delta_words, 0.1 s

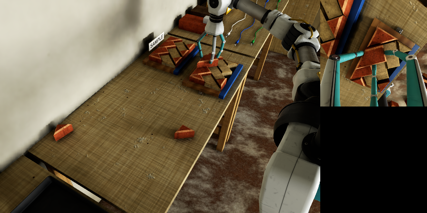R 248 697 1087, 0 100 1, 86 0 -52, 60, tips 0 -42 200, 38 23 200, -18 13 201. Base. Camera 774, 0 69 73, 100 0 0

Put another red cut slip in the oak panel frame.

R up 3 tipaway 0 close 15t500520497i482488497m515486495 B500500500
